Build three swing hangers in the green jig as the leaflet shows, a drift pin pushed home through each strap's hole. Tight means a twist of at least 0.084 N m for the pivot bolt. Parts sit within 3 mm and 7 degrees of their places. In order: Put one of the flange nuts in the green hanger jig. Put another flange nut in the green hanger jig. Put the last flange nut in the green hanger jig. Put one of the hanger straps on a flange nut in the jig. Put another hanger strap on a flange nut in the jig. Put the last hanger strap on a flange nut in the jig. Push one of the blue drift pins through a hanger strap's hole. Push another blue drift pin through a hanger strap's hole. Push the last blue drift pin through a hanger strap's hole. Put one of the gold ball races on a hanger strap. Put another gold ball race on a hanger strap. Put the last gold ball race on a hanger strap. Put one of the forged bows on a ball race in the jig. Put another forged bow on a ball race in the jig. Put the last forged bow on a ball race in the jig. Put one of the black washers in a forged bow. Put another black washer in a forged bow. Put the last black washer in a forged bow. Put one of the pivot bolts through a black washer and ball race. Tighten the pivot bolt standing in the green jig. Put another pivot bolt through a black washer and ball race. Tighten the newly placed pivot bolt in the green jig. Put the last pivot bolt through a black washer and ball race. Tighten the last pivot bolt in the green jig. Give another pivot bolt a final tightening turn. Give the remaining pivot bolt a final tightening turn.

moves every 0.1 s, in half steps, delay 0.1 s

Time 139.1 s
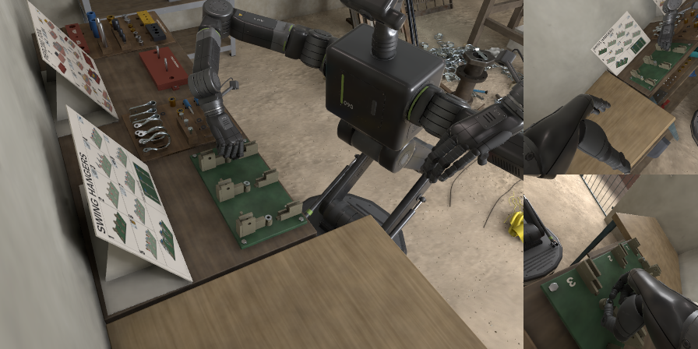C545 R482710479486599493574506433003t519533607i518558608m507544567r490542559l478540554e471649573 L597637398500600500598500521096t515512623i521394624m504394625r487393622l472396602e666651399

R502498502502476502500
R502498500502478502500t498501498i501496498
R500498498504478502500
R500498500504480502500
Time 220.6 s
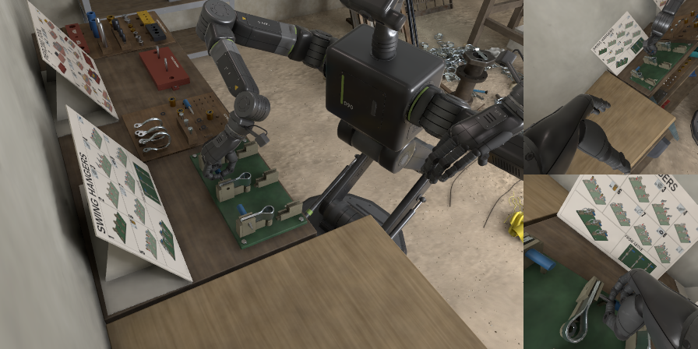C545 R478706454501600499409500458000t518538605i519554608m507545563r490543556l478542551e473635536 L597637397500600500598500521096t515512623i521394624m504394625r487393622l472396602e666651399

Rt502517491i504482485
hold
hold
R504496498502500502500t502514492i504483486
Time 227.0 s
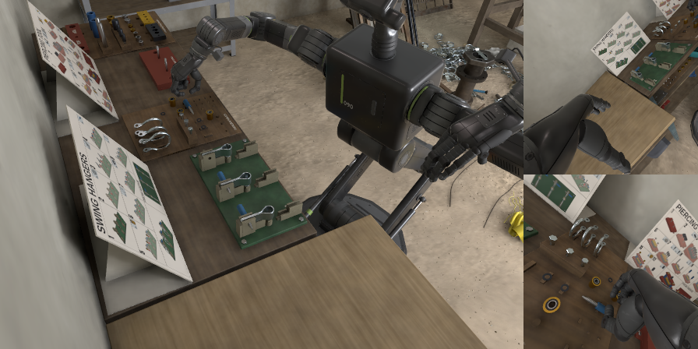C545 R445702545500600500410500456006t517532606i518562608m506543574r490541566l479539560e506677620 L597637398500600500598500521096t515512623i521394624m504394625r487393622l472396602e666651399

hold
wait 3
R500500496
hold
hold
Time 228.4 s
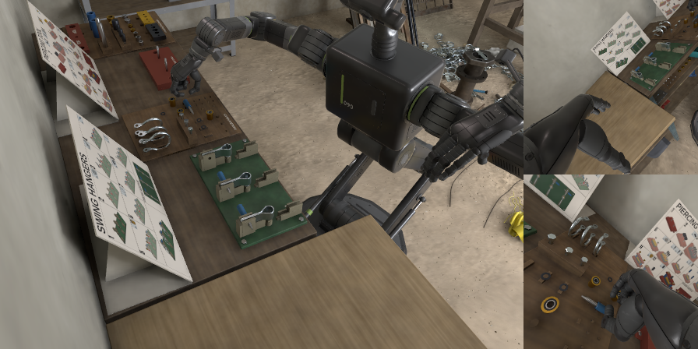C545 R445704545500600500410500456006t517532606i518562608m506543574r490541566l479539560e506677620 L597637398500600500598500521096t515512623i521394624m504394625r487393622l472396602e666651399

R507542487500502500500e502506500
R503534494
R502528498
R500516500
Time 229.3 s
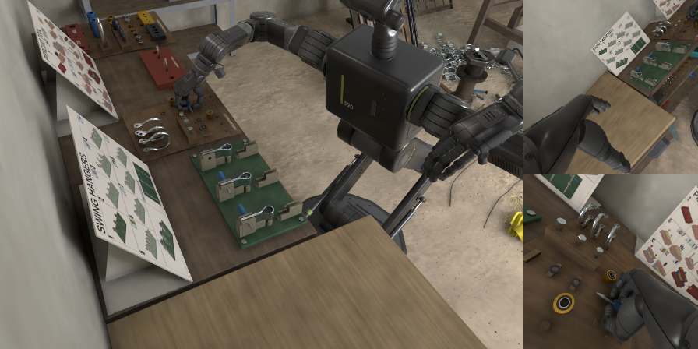C545 R446715542500600500410500457004t518533606i518561608m506543574r490541566l479539560e507678620 L597637398500600500598500521096t515512623i521394624m504394625r487393622l472396602e666651399

Ri501494500
Ri500494500
Rt500499499i500497498
Rt501507494i502491493m500500498r500500498l500500498
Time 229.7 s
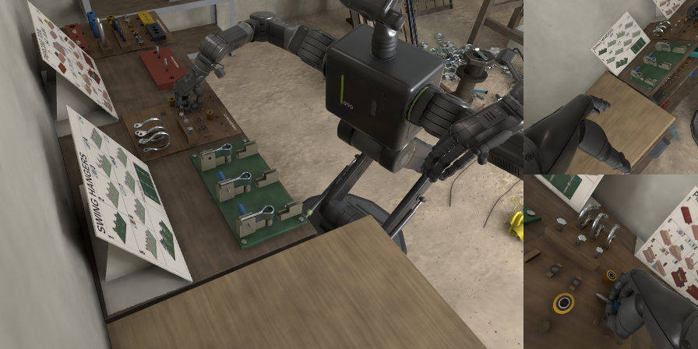C545 R446715542500600500410500457000t517536607i519555609m506543574r490541566l479539560e507678620 L597637398500600500598500521096t515512623i521394624m504394625r487393622l472396602e666651399

Rt502515490i503485488m500500497r500500497
Rt503517489i504483487m500500497l501500497
Rt502517490i503482488m500500497r500500497l501501497
Rt502517490m500500497r500500497
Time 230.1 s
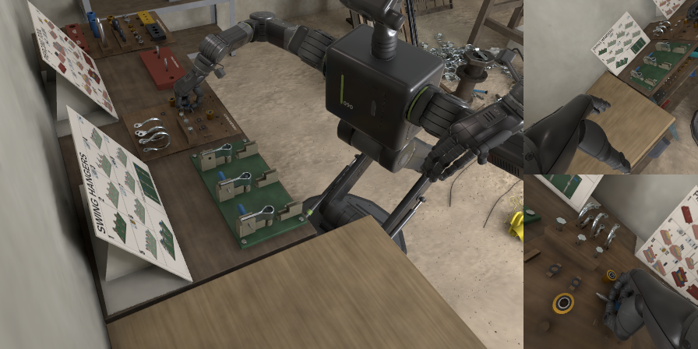C545 R446715542500600500410500457000t518537605i519554607m506543571r490541563l479539557e507678620 L597637398500600500598500521096t515512623i521394624m504394625r487393622l472396602e666651399

Rm500500497l501500498
Rm500500497r500500497l500500498
hold
R502490500t503517489i504482487m500500497r500500497l500500498
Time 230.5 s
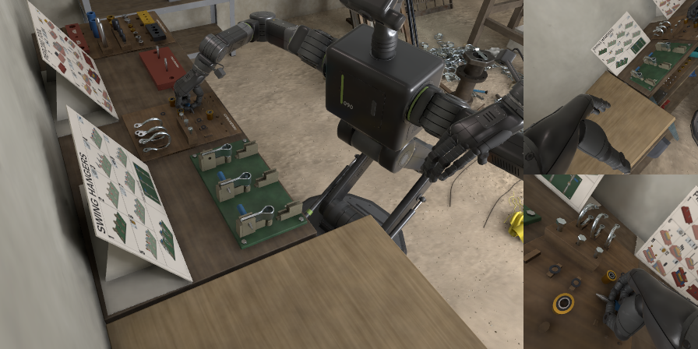C545 R446715542500600500410500457000t518537605i519554608m506543567r490540560l479540554e507678620 L597637398500600500598500521096t515512623i521394624m504394625r487393622l472396602e666651399

R500476500
R503460492m500500497r499501498l500501498
R506448477498500500500
R512446453
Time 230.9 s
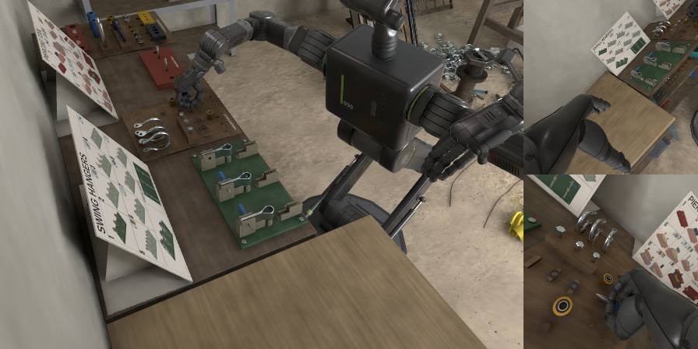C545 R447710541500600500410500457000t518537606i519554608m507543564r490541557l479540552e506677620 L597637398500600500598500521096t515512623i521394624m504394625r487393622l472396602e666651399

R518448428m500502499r500501499l500501499
R524456410500500498500
R528466401
R529476397498500498500
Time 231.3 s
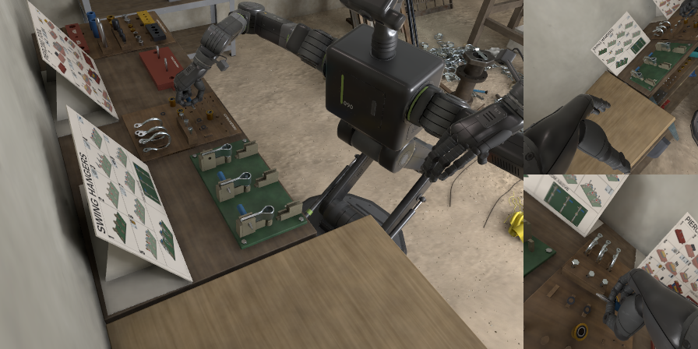C545 R450700526501600499410500457000t518537606i519554608m507545563r490542556l478541551e496667614 L597637398500600500598500521096t515512623i521394624m504394625r487393622l472396602e666651399

R529482397e442416429
R529488397
R527488397498500500500
R529498399
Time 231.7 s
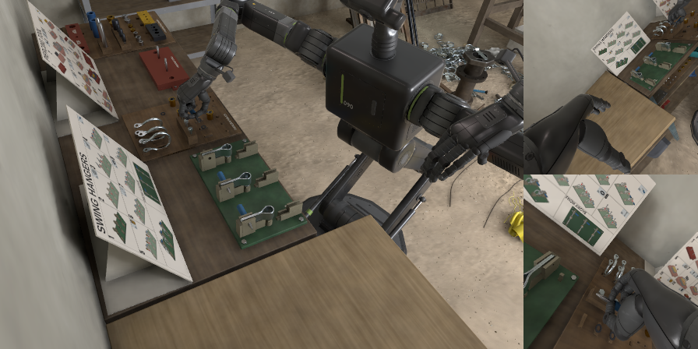C545 R456697505501600499410501457000t518537606i519554608m507545562r490542556l478541551e483650599 L597637398500600500598500521096t515512623i521394624m504394625r487393622l472396602e666651399

R528502401496500500500e465442401
R523512422e475462416
R514526451e483484443
R508538479498500498500
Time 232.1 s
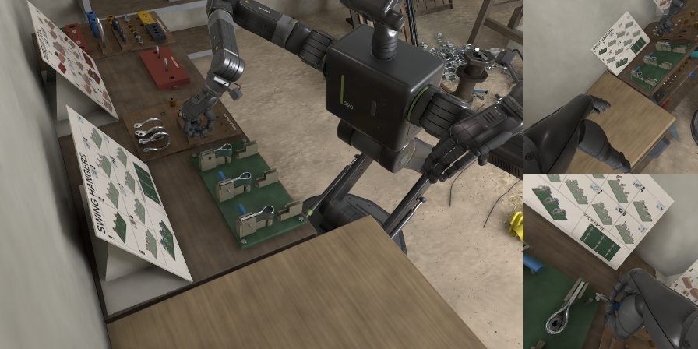C545 R462699487501600497410500457000t518537606i519554608m507545562r490542556l478541551e475638579 L597637397500600500598500521096t515512623i521394624m504394625r487393622l472396602e666651399

R504538496
R500528502
R500514502
R500502502
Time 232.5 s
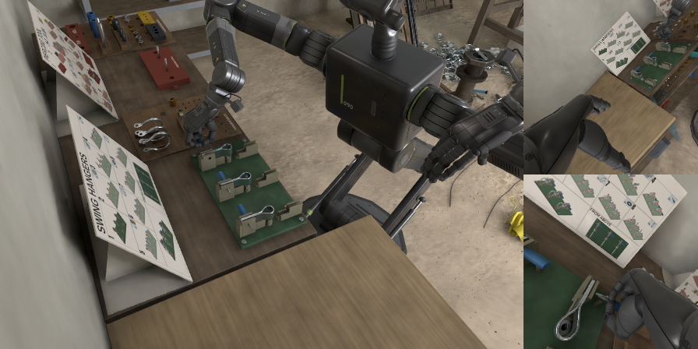C545 R462706485502600496410501457000t518537606i519554608m507545562r490542556l478541551e473640575 L597637398500600500598500521096t515512623i521394624m504394625r487393622l472396602e666651399

hold
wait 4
R500496504
hold
hold
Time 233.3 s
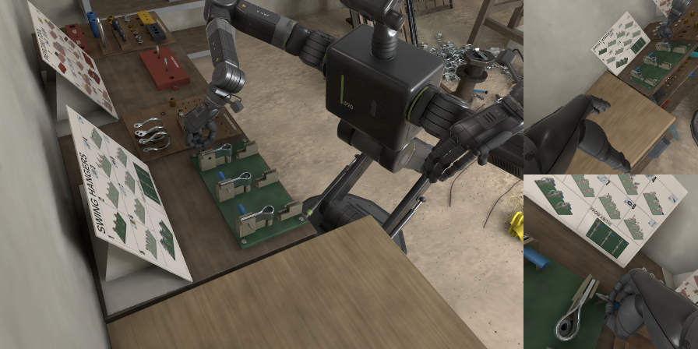C545 R462706485502600496410500457000t518537606i519554608m507545562r490542556l478541551e473640575 L597637398500600500598500521096t515512623i521394624m504394625r487393622l472396602e666651399

hold
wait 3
R503498494504502502500
R507498487506502503500
R509498485
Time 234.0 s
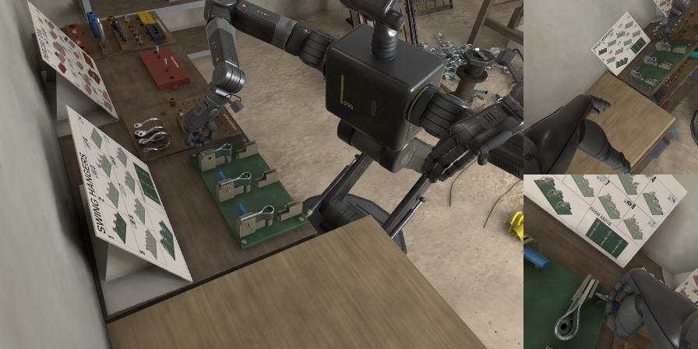C545 R462706485502600497410501457000t518537606i519554608m507545562r490542556l478541551e473640574 L597637398500600500598500521096t515512623i521394624m504394625r487393622l472396602e666651399

R507498489502500502500
hold
hold
hold
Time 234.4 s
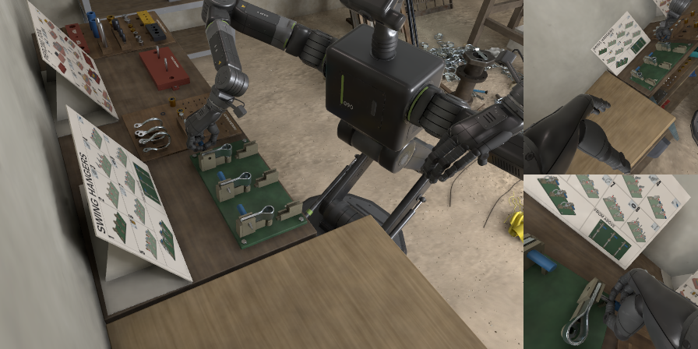C545 R464706482500600500409500458000t518537606i519554608m507545562r490542556l478541551e472638569 L597637398500600500598500521096t515512623i521394624m504394625r487393622l472396602e666651399

R502498498502500502500t502515491i504484487r500501499
R505496494t502513493i504485489
R507496489t502512493i503486489
R507498489t502512494i503487490
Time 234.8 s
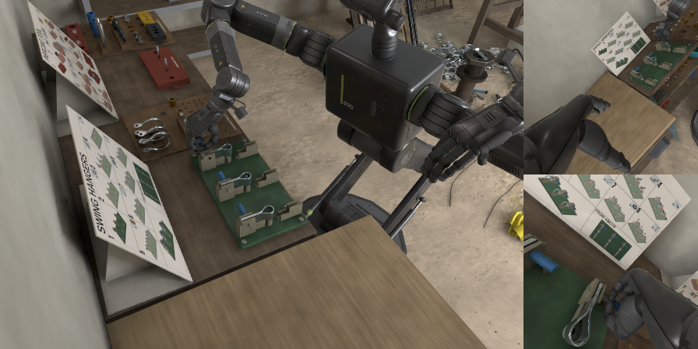C545 R464706481500600501409500458000t518537606i519553608m507545562r490543556l478542551e472638568 L597637398500600500598500521096t515512623i521394624m504394625r487393622l472396602e666651399

R507500487496500498500t502511494
R507500487494500497500
R505498492494500497500t501510495i502488491
hold
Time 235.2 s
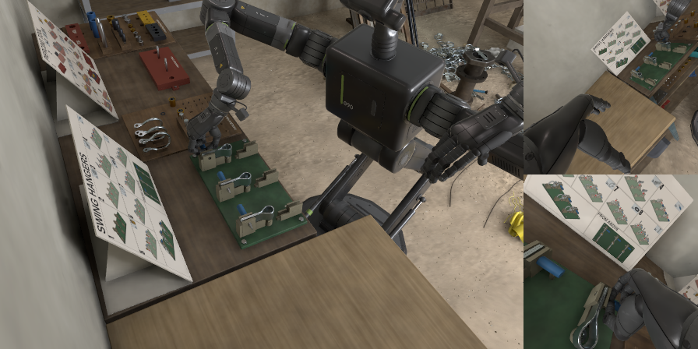C545 R465706478501600498409500458000t518537606i519553608m507545563r490543556l478542551e472638566 L597637398500600500598500521096t515512623i521394624m504394625r487393622l472396602e666651399

hold
hold
Rt500505498i500494496
Rt499500500i499500500
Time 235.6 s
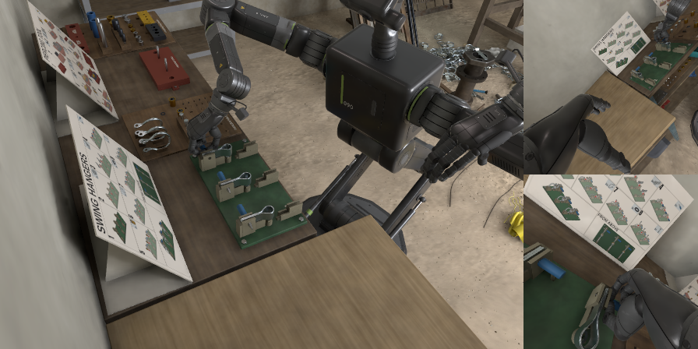C545 R465706478502600497409500458000t518537606i520553608m507545563r490543556l478542551e472638566 L597637398500600500598500521096t515512623i521394624m504394625r487393622l472396602e666651399

Rt500499500i500501500
Rt501498500i501501500
R500500504t501498500i501502500
Rt500497501i500503500
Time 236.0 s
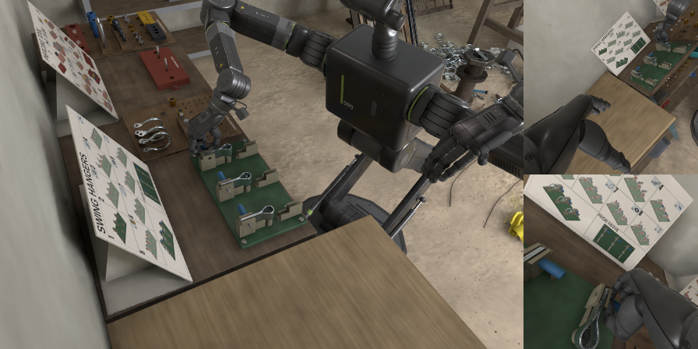C545 R466706478502600497409500458000t518535606i520555608m507545563r490543556l478542551e472638566 L597637398500600500598500521096t515512623i521394624m504394625r487393622l472396602e666651399

Rt500494501i499509499m500499504r500500503l500499503
Rt499496500i498507499m500498507r500499503
Rt500499500m500498507r500498507l501498506
Ri499500500m500499507r500499504l500499503
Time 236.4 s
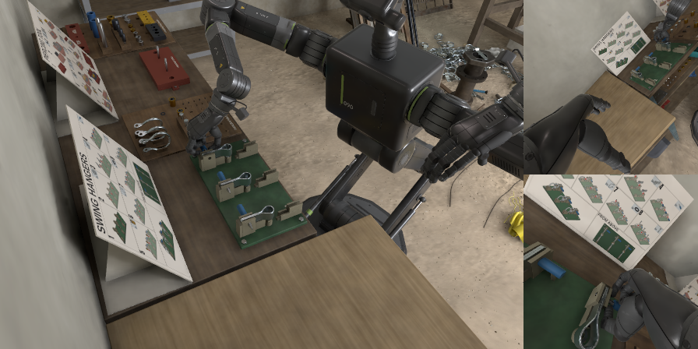C545 R466706478502600497409500458008t518530606i519563607m507544568r490542558l478540553e472638566 L597637398500600500598500521096t515512623i521394624m504394625r487393622l472396602e666651399

R500488504502498502500t500501500i500498500m500500505r500499506l501499505
R501468508504496504500i500499500r500499504
R494462525504494504500t500504500i500496500m500501502l501500503e511486529
R478474552t500503499i500498499m500501500r500500501l500500501e515502557
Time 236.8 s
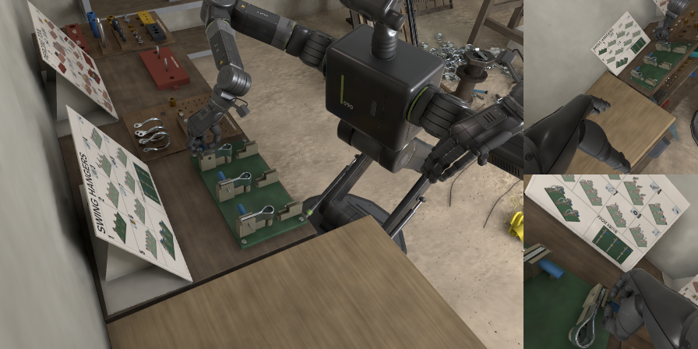C545 R465703479500600499410500456006t518531606i518562608m507543573r490540565l479539559e472637567 L597637398500600500598500521096t515512623i521394624m504394625r487393622l472396602e666651399

R468498569t500501500i500498500m500500501r500500501e517518575
R468516567t500503500i501496500e514532571
R480526544
R495530512t500503500i500497500
